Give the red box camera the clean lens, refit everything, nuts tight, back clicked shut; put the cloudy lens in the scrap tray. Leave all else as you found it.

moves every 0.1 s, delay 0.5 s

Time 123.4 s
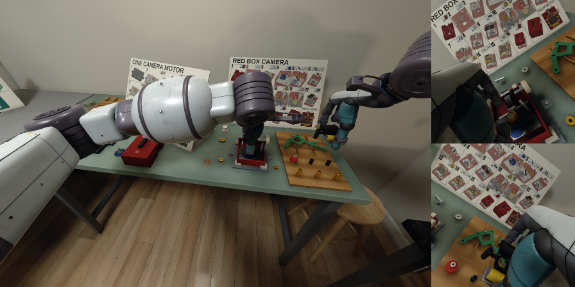C539 R586570352500600501515499599056t522506654i522610655m509555579e662530241 L527589358500600504485504401019t524470633i525414635m509446593e410556330 E509539

L507512505
L504510503
L501508501
L500507500
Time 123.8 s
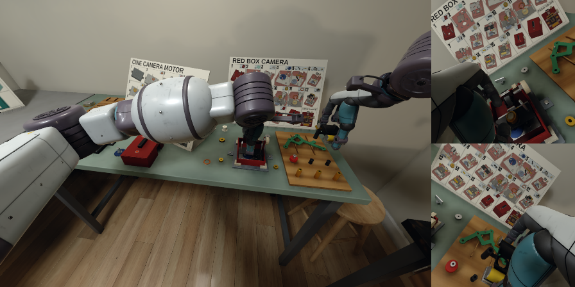C539 R586570351500600501515499599056t522506654i522610655m509555579e662530241 L528589359501600504485504401019t524470633i525414635m509446593e409556330 E509539

L500504500
hold
hold
Li500502500
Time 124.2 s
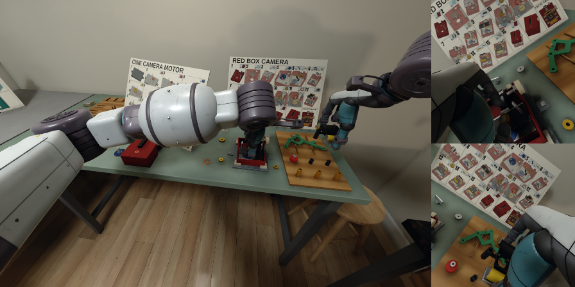C539 R586570351500600501515499599056t522506654i522610655m509555579e661530241 L530594360500600504485504401019t524470633i525414635m509446593e411559330 E509539

Lt500496500i501505500
Li501505500
Lt500496500i501505500
Lt500497500i501505500
Li500505500
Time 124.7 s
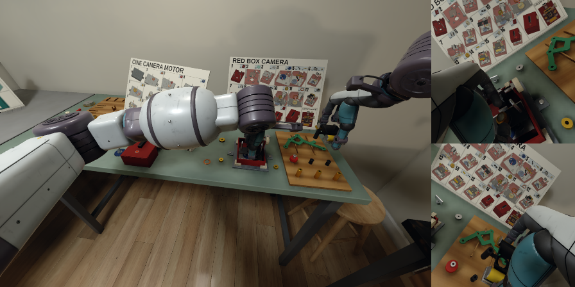C539 R586570351500600501515499599056t522506654i522610655m509555579e661530241 L530595360500600504485504401019t524470633i525414635m509446593e411560330 E509539

Lt499498500i500505500
Lt499497500i500505500
Lt500497500i501505500
Lt500501500i500501500
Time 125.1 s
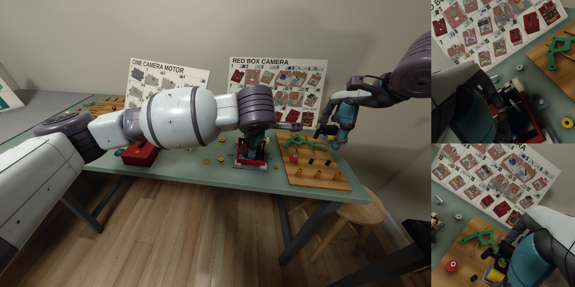C539 R586570351500600501515499599056t522506654i522610655m509555579e662530241 L530595360501600504485504401013t524466633i526420635m509446593e411560330 E509539

Lt500499499i500501499m500500498
Lt500498499i500502498m500501496
Lt501496498i501504498
Lm500500496
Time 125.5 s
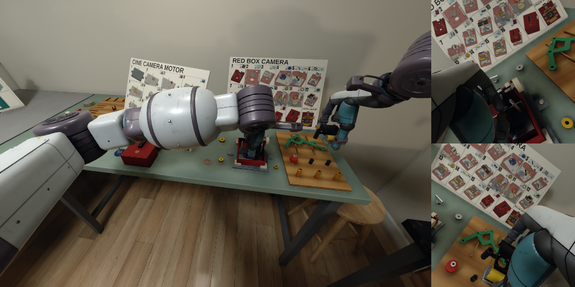C539 R586570351500600501515499599056t522506654i522610655m509555579e662530241 L530595360501600504485504401007t524463633i527426636m509446593e411560330 E509539

Lm500500496
Lt500496499m500500496
Lm500500496
Lm500500496
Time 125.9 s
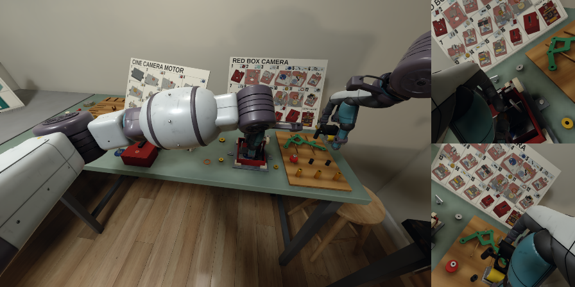C539 R586570351500600501515499599056t522506654i522610655m509555579e662530241 L530595360501600504485504401006t524463633i527427635m509446590e411560330 E509539

L500496500
L500490500m500499498
L500482500e501488502
L498475499e500483503
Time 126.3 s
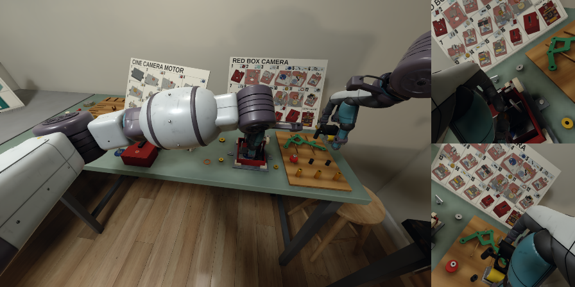C539 R586570351500600501515499599056t522506654i522610655m509555579e662530241 L530595360501600504485504401006t524463633i527427635m509446585e411560330 E509539

L491468498e494483501
L482468496e486484498
L469479493e471490492
L458494491e460498486
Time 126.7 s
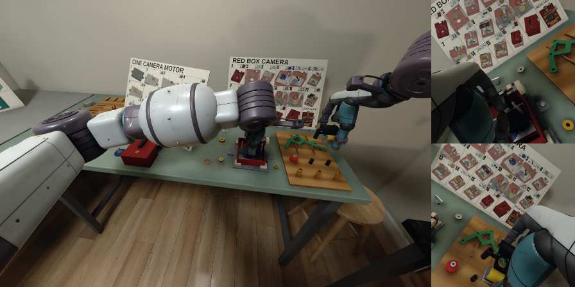C539 R586570351500600501515499599056t522506654i522610655m509555579e662530241 L530592360501600504485504401006t524463633i527427635m509446582e412559330 E509539

L452503490e453502481
L451504490e452502478
L452504491e452501475
L453504491e455500473
